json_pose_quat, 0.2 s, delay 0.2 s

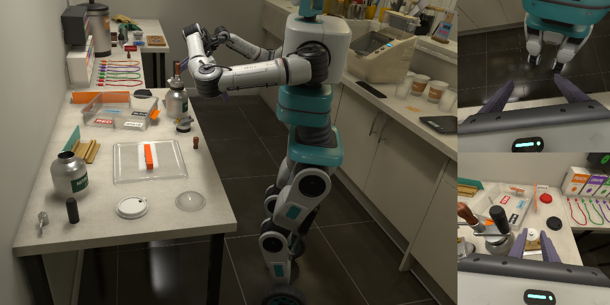R 613 -266 980, 73 21 -65, 27 -96 0, 34. L 355 -11 994, -44 -19 -88, -42 91 1, 110. Base. Camera 134 1345 1521, 11 -86 -50, -98 -17 7
{"right": {"position": [0.613, -0.266, 0.980], "rotation": [0.058, -0.901, -0.124, -0.411], "gripper": 0.034}, "left": {"position": [0.355, -0.011, 0.994], "rotation": [0.241, 0.207, -0.947, 0.049], "gripper": 0.110}, "base": [0.000, 0.000, 0.000]}

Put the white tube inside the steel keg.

{"right": {"rotation": [0.059, -0.901, -0.125, -0.411]}, "left": {"position": [0.425, -0.017, 0.946], "rotation": [0.134, -0.032, -0.991, -0.009]}}
